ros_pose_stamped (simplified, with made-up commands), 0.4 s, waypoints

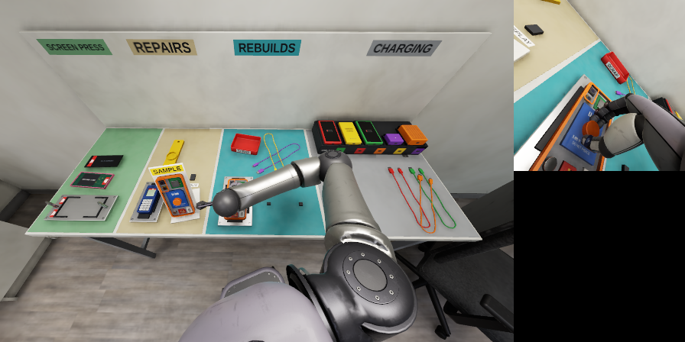R 412 -54 42, 1 2 -100, 86 -50 0, 19, tips 13 22 104, 20 53 105, 5 53 105, -9 36 47. Base. Head -21 55. Camera 118 -27 627, 54 -20 -82, -35 -94 0
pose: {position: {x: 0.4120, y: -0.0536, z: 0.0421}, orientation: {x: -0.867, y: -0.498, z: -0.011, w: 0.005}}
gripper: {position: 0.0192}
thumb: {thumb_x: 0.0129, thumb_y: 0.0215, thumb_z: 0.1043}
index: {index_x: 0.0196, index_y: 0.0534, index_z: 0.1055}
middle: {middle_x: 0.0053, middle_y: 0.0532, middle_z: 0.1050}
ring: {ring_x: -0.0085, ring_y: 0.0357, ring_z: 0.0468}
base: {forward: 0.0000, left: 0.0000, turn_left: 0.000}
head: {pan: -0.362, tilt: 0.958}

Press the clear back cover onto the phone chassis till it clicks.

pose: {position: {x: 0.4112, y: -0.0531, z: 0.0455}, orientation: {x: -0.867, y: -0.498, z: -0.011, w: 0.002}}
gripper: {position: 0.0047}
thumb: {thumb_x: 0.0141, thumb_y: 0.0330, thumb_z: 0.1014}
index: {index_x: 0.0186, index_y: 0.0465, index_z: 0.1035}
middle: {middle_x: 0.0051, middle_y: 0.0460, middle_z: 0.1023}
ring: {ring_x: -0.0085, ring_y: 0.0358, ring_z: 0.0468}
base: {forward: 0.0000, left: 0.0001, turn_left: 0.000}
